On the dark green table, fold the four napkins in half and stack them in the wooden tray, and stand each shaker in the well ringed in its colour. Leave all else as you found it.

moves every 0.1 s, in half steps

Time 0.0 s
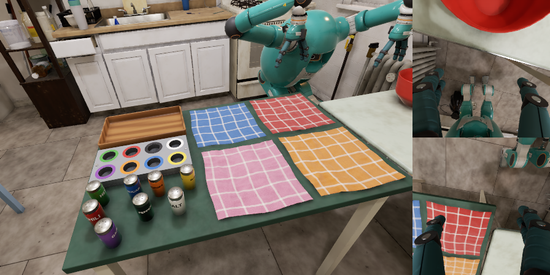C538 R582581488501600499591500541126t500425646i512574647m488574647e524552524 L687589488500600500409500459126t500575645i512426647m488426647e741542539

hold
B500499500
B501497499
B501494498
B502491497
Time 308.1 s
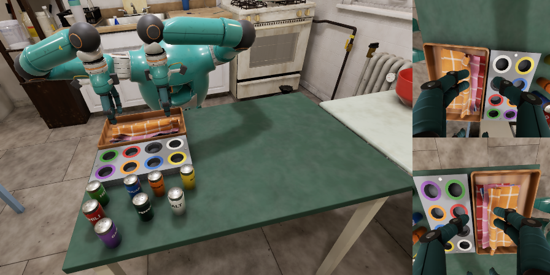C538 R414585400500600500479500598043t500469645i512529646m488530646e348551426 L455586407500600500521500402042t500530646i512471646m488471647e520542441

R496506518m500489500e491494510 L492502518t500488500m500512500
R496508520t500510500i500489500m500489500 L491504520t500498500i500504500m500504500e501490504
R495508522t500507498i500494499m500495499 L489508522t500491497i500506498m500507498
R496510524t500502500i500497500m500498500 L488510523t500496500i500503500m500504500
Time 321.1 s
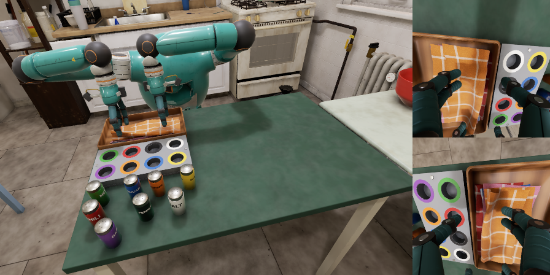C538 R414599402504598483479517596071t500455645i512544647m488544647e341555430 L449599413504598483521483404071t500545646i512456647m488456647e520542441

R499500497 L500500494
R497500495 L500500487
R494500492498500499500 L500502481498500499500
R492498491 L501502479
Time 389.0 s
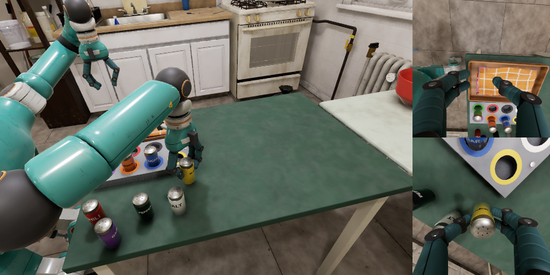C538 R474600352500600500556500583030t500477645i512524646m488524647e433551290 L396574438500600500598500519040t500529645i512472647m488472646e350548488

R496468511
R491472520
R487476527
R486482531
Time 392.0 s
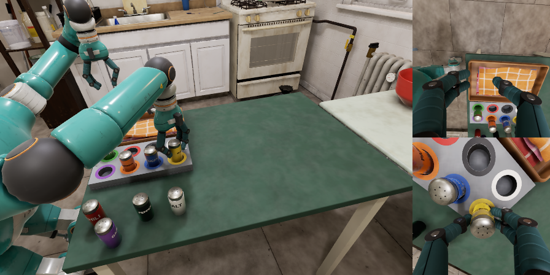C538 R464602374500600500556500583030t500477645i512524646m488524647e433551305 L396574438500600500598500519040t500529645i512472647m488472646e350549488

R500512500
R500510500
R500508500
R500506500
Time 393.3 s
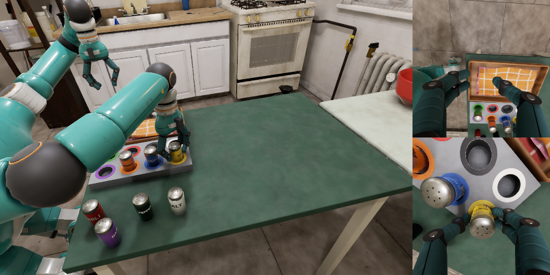C538 R464605374500600500556500583037t500473646i512527646m488527647e434553305 L396574438500600500598500519040t500529645i512472647m488472646e350549488

Rt500491500m500508500
hold
Ri500503500
Rm500501500
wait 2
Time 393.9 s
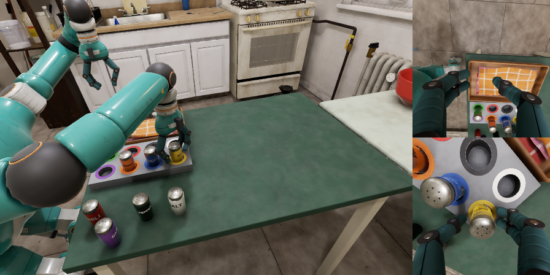C538 R464605374500600500556500583052t500465646i512534646m488534647e434553305 L396574438500600500598500519040t500529645i512472647m488472646e350549488

R500492500
R500482500
R500474500
R500472500e494480506
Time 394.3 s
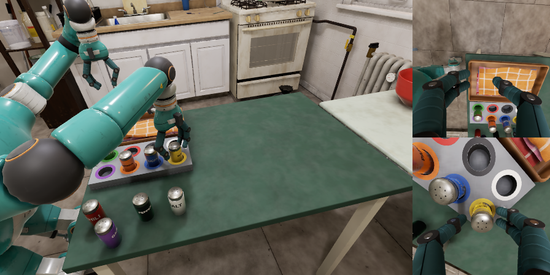C538 R464600374500600500556500583052t500465646i512534646m488534647e433552305 L396574438500600500598500519040t500529645i512472647m488472646e350549488

R500468500
R501466498
R503464492
R503468484
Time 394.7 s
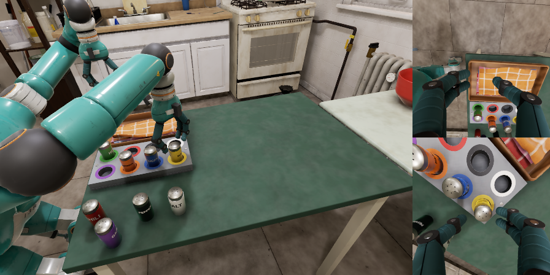C538 R464594373500600500556500583052t500465646i512534646m488534647e432548306 L396574438500600500598500519040t500529645i512472647m488472646e350549488

R503474472
R505482460
R506488451
R506494449
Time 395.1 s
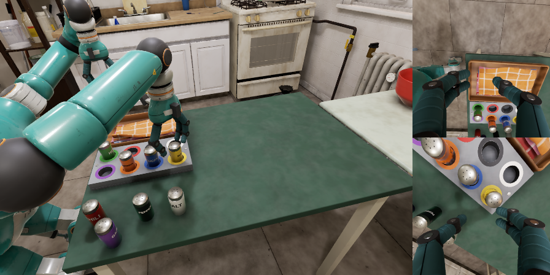C538 R465589363500600500556500583052t500465646i512534646m488534647e431546299 L396574438500600500598500519040t500529645i512472647m488472646e350549488

R507496447e496494454
R507498447
R507498447
R507502446
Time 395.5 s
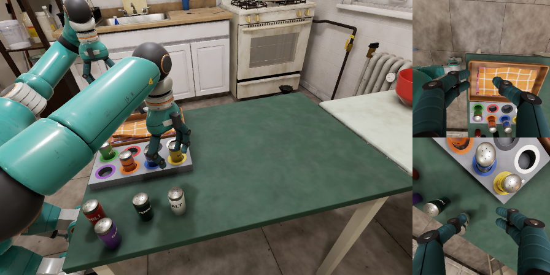C538 R467589352500600500556500583052t500465646i512534646m488534647e431546289 L396574438500600500598500519040t500529645i512472647m488472646e350549488

R507502446
R507502447
R506504449
R507508452e491502463
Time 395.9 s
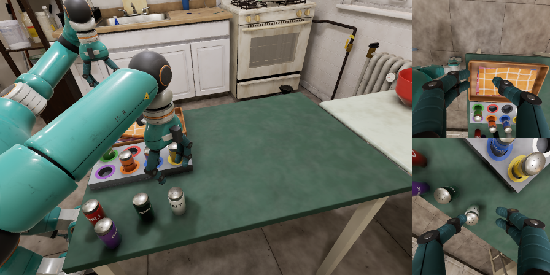C538 R468590340500600500556500583052t500465646i512534646m488534647e429547279 L396574438500600500598500519040t500529645i512472647m488472646e350549488

R507514454e489502463
R505520460
R503532472
R502538486
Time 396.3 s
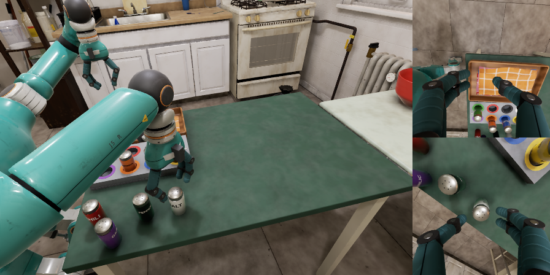C538 R469595332500600500556500583052t500465646i512534646m488534647e427549272 L396574438500600500598500519040t500529645i512472647m488472646e350549488

R501538496
R500534500
R498532499
R500528500
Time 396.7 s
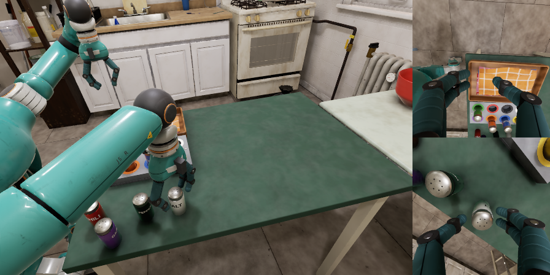C538 R469603332500600500556500583052t500465646i512534646m488534647e428552270 L396574438500600500598500519040t500529645i512472647m488472646e350549488

R500524500
R500520500
R500512500
hold
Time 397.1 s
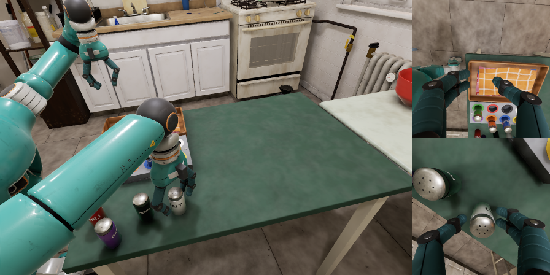C538 R469606332500600500556500583052t500465646i512534646m488534647e428554269 L396574438500600500598500519040t500529645i512472647m488472646e350549488

hold
Rt500504500i500496500m500495500
Rt500505500i500495500
Rt500505500m500494500
Rt500505500i500495500m500494500
Rt500505500i500495500m500494500
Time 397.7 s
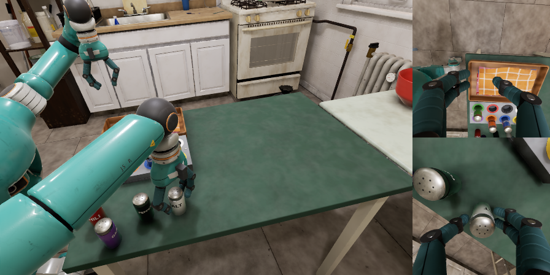C538 R469606332500600500556500583042t500470646i512530646m488529647e428554269 L396574438500600500598500519040t500529645i512472647m488472646e350549488

Rt500505500i500495500m500494500
Rt500505500i500495500m500494500
Rt500505500i500495500m500494500
Rt500501499i500499500m500498499
Rt500506498i500497499m500495498
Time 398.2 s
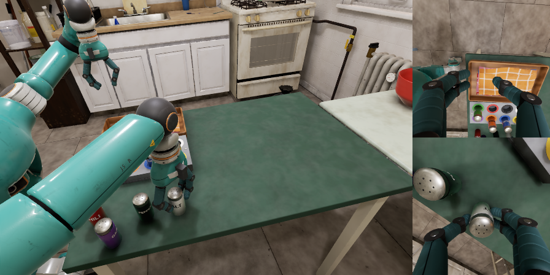C538 R469606332500600500556500583032t500474646i512524647m488523648e428554269 L396574438500600500598500519040t500529645i512472647m488472646e350549488

Rt500512496i500493498m500491497
Rt500514495i500491497m500489496
hold
Rt500513496i500490497m500489497
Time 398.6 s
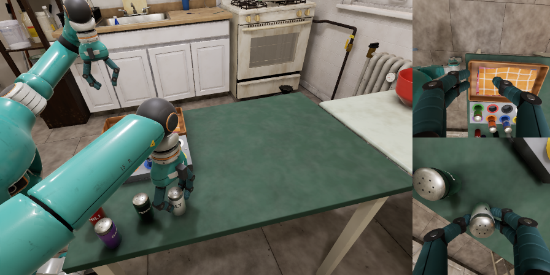C538 R469606332500600500556500583030t500476645i512524646m488522647e428554269 L396574438500600500598500519040t500529645i512472647m488472646e350549488

hold
hold
R500490500
R500480500
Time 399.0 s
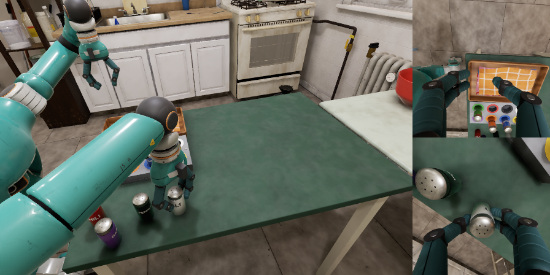C538 R469605332500600500556500583030t500476645i512524646m488522647e428554269 L396574438500600500598500519040t500529645i512472647m488472646e350549488

R499472502
R499470502e496482505
R500466500
R500462500
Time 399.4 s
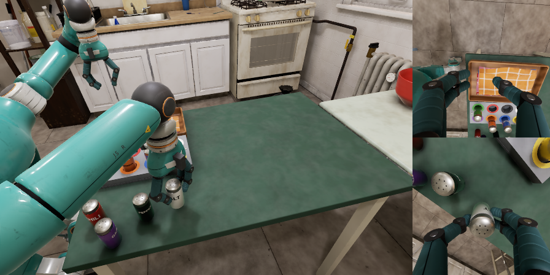C538 R469598332500600500556500583030t500476645i512524646m488522647e428551270 L396574438500600500598500519040t500529645i512472647m488472646e350549488

R500460500
R499458502
R500452506
R500448513
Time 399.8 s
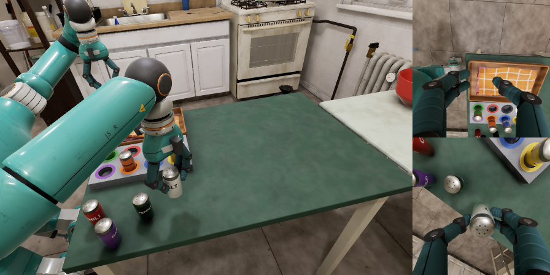C538 R469588333500600500556500583030t500476645i512524646m488522647e427548273 L396574438500600500598500519040t500529645i512472647m488472646e350549488

R498456518
R496468526
R494482536e503486530
R494492544e503486535
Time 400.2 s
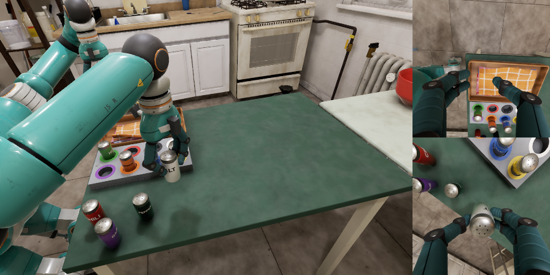C538 R468582340500600500556500583030t500476645i512524646m488522647e428544279 L396574438500600500598500519040t500529645i512472647m488472646e350549488

R493494554
R491496560
R489496566
R489496570
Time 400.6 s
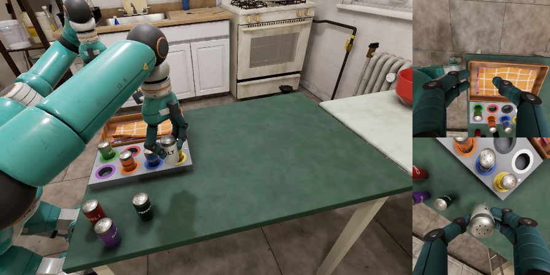C538 R466581354500600500556500583030t500476645i512524646m488522647e429543289 L396574438500600500598500519040t500529645i512472647m488472646e350549488

R490498568
R491500566e500494559
R491500565e495490559
R489500566
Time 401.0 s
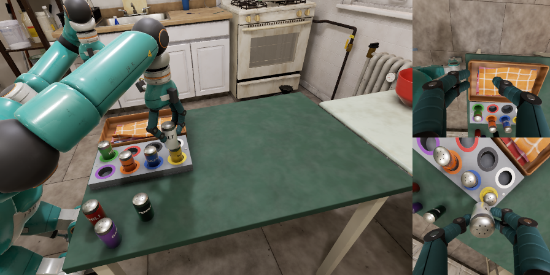C538 R464581367500600500556500583030t500476645i512524646m488522647e429542303 L396574438500600500598500519040t500529645i512472647m488472646e350549488

R489502566
R491504565
R491504558
R492504550
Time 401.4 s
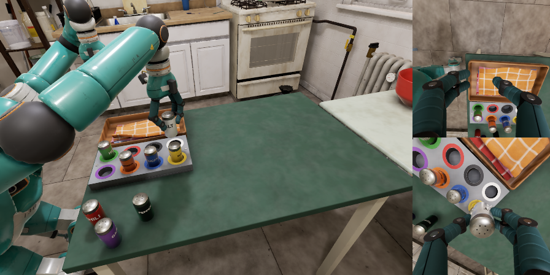C538 R462582382500600500556500583030t500476645i512524646m488522647e428542317 L396574438500600500598500519040t500529645i512472647m488472646e350549488

R494504542
R495508534
R495520528
R497532522
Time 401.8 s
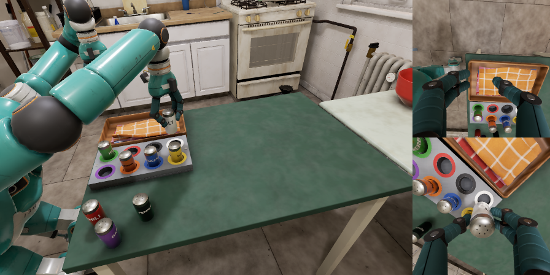C538 R460584389500600500556500583030t500476645i512524646m488522647e426544325 L396574438500600500598500519040t500529645i512472647m488472646e350549488

R499538515
R497538508e507512498
R499536504e506510494
R499530502
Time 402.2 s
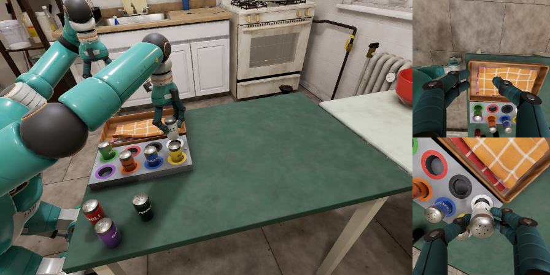C538 R460593391500600500556500583030t500476645i512524646m488522647e428548325 L396574438500600500598500519040t500529645i512472647m488472646e350549488

R500526500
R500520500
R500512500
hold
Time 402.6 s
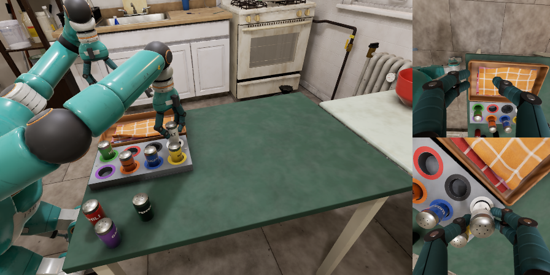C538 R460597391500600500556500583030t500476645i512524646m488522647e429550324 L396574438500600500598500519040t500529645i512472647m488472646e350549488

hold
R499502497
R499504497
R501506498
R500506500
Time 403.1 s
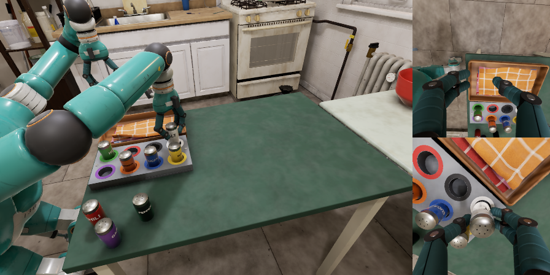C538 R460598391500600500556500583030t500476645i512524646m488522647e429550323 L396574438500600500598500519040t500529645i512472647m488472646e350549488

R500508500
R500510500
R500514500
R500514500
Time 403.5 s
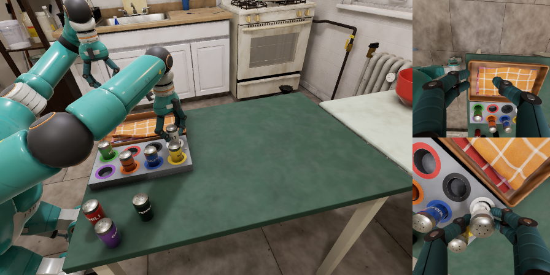C538 R460600391500600500556500583030t500476645i512524646m488522647e430551323 L396574438500600500598500519040t500529645i512472647m488472646e350549488

R498514499
R498514499
R500514500
R500512500
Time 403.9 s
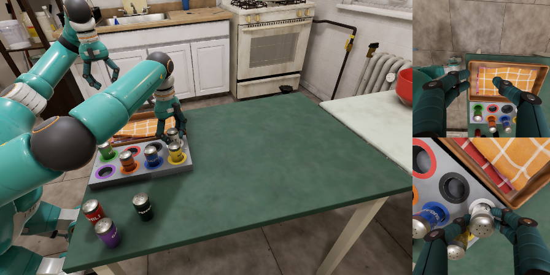C538 R460604391500600500556500583030t500476645i512524646m488523647e430553322 L396574438500600500598500519040t500529645i512472647m488472646e350549488

R500510500
R500506500
hold
R500506500
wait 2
Rt500506499i500495499m500494499
Rt500501500i500499500m500499500
Rt500499500i500501500m500502500
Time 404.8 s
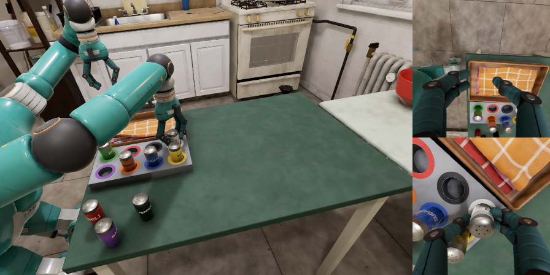C538 R460604391500600501556499583031t500475645i512524646m488523647e431553322 L396574438500600500598500519040t500529645i512472647m488472646e350549488

Rt500497500i500503500m500503500
Rt500496500i500504500m500504500
Rt500492500i500508500m500509500
Rt500493500m500509500
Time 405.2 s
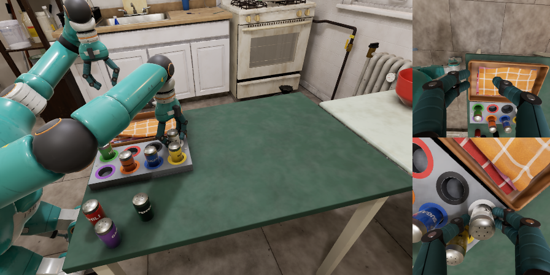C538 R460605391500600500556500583038t500472645i512527646m488526647e431554322 L396574438500600500598500519040t500529645i512472647m488472646e350549488

Rt500495500i500505500
Ri500503500
Rm500501500
Rt500499500
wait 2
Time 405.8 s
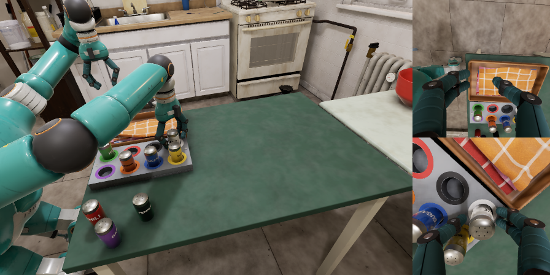C538 R460605391500600500556500583052t500465645i512534646m488534647e431554322 L396574438500600500598500519040t500529645i512472647m488472646e350549488

R500492500
R500484500
R500478500
R500474500
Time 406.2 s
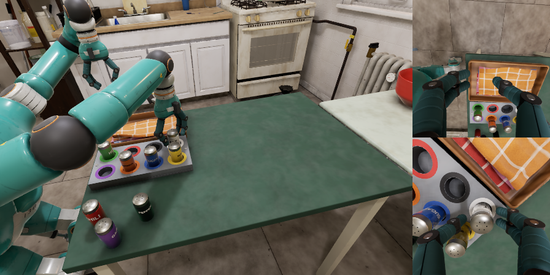C538 R460602391500600500556500583052t500465645i512534646m488534647e430553323 L396574438500600500598500519040t500529645i512472647m488472646e350549488

R499472502
R499470502e491480508
R499466497
R499464491
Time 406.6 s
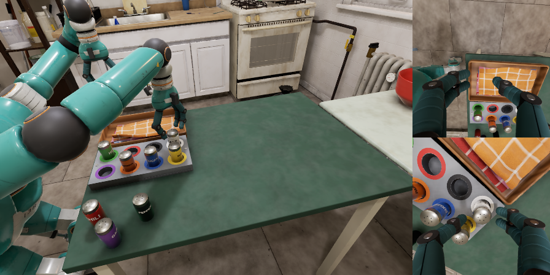C538 R460594391500600500556500583052t500465645i512534646m488534647e429549324 L396574438500600500598500519040t500529645i512472647m488472646e350549488

R497470482
R496476473
R493484464
R493490458
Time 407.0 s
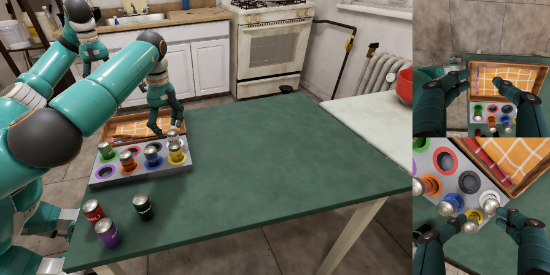C538 R459590384500600500556500583052t500465645i512534646m488534647e429546318 L396574438500600500598500519040t500529645i512472647m488472646e350549488

R492496455
R492498453e506490451
R491498451
R492496449
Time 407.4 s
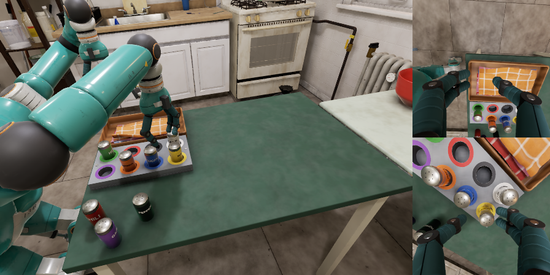C538 R457589375500600500556500583052t500465645i512534646m488534647e430544306 L396574438500600500598500519040t500529645i512472647m488472646e350549488

R490498448
R490500448
R490500448
R490498446
